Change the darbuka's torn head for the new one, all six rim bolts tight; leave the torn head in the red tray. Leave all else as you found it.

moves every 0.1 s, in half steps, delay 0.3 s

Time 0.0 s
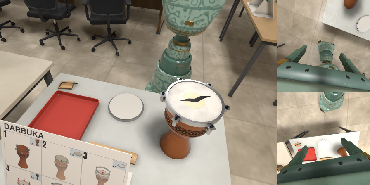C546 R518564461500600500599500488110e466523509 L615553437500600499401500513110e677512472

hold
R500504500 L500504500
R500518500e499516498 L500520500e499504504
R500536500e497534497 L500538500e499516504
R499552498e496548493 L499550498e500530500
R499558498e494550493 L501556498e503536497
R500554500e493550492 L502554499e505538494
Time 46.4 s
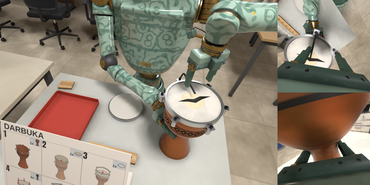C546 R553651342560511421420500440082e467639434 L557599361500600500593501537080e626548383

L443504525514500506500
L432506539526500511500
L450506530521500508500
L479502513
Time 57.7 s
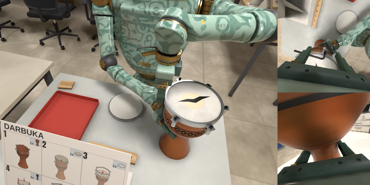C546 R553651342560511421420500440082e467639434 L529601347500600500514500599079e598550368

L489498616
L443498601
L408498561
L393498518
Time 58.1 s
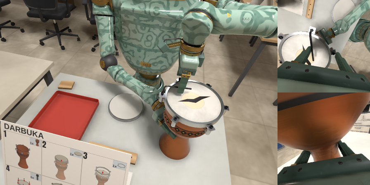C546 R553651342560511421420500440082e467639434 L541601363499600499514501599079e612549374

L398500466
L418500429
L458500408
L496500403
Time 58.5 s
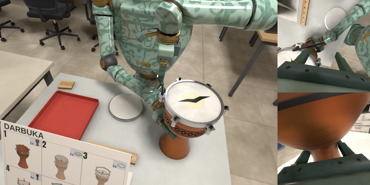C546 R553651342560511421420500440082e467639434 L523601372501600499514501599079e597544370

L544500411
L579498430
L598498471
L593498512
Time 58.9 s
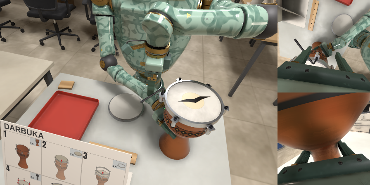C546 R553651342560511421420500440082e467639434 L517601353500600501514499599079e587547367

L571496541
L543494554
L517494551
L501492537
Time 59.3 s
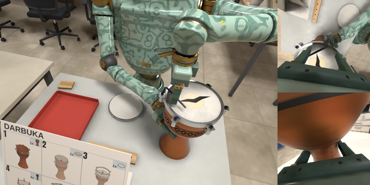C546 R553651342560511421420500440082e467639434 L536601349500600500514501599079e603550370

L492492521
L487494506
L482496489
L474498475501500502500
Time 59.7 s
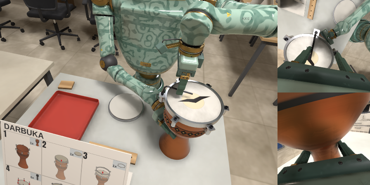C546 R553651342560511421420500440082e467639434 L539599358500600499514501599079e610548373

L452504464503500516500
L434508459504500528500
L450506473502500522500
hold
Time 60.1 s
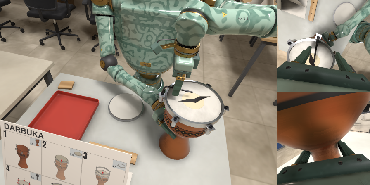C546 R553651342560511421420500440082e467639434 L535599354499600500514500599079e606548372

L496498501
hold
hold
hold
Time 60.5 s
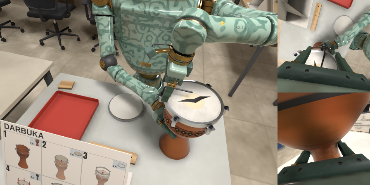C546 R553651342560511421420500440082e467639434 L527600350487599502514500599079e603553369

L501498502500500500460
L501498502500500500460
L500498500500500500460
L500500500500500500460
hold
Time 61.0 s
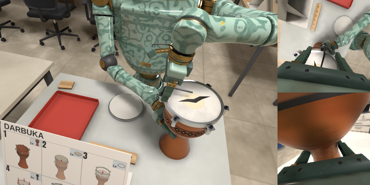C546 R553651342560511421420500440082e467639434 L527600350487599502514500599065e603553369

hold
hold
hold
hold
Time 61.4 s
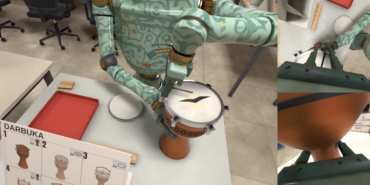C546 R553651342560511421420500440082e467639434 L527600350487599502514500599039e603553369

hold
L499498502499474496500
L497498505501428489500
L497496505503394482500
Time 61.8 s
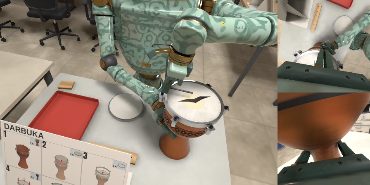C546 R553651342560511421420500440082e467639434 L527600350487599502514500599004e603553369

L497496503507380481500
L497498503507378488500
L497498503503378495500
L497498503499380498500
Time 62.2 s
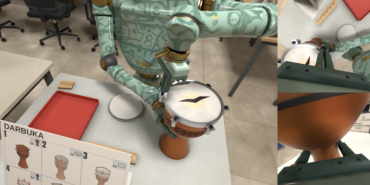C546 R553651342560511421420500440082e467639434 L526600350496600499461500592004e599546370

L496498501500380500500
L498498501500406500500
L500498500500452500500
hold
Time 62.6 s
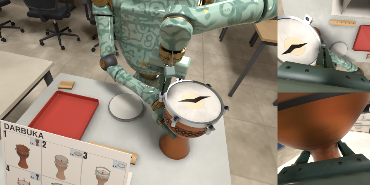C546 R553651342560511421420500440082e467639434 L525600351500600500404501529004e593535373

hold
L501494502
L501488502
L499482502
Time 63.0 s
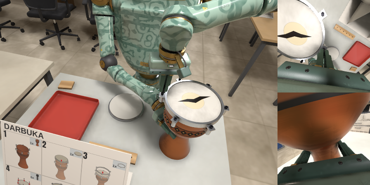C546 R553651342560511421420500440082e467639434 L525600351500600500400500497004e592531375

L499480498
L507484481500504500500
L513490461500510500500
L524496434500518500500
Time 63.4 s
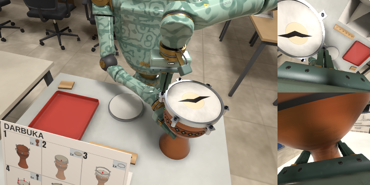C546 R553651342560511421420500440082e467639434 L525598351500600500400500497004e592530376

L529500414500522500500
L532504411498522501500
L527506423498520501500
L518512449498516501500
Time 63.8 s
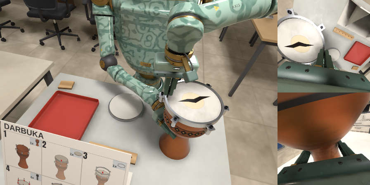C546 R553651342560511421420500440082e467639434 L529596340500600501400500506004e592532374

L509518474498510499500
L503514491498506499500
hold
hold
